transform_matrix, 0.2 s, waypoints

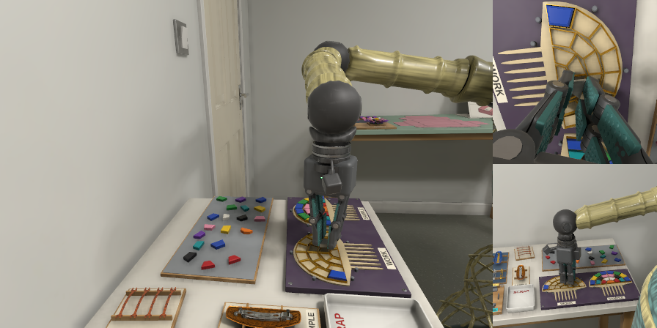R 626 234 49, 1 0 -100, 93 -36 1, 14. Camera 689 742 338, 16 -94 -29, -99 -15 -4
matrix: 0.365 0.931 0.007 0.626 0.931 -0.365 -0.002 0.234 0.000 0.007 -1.000 0.049; gripper: 0.014

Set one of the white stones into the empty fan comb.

matrix: 0.366 0.931 0.006 0.627 0.931 -0.366 -0.002 0.233 0.000 0.007 -1.000 0.041; gripper: 0.011
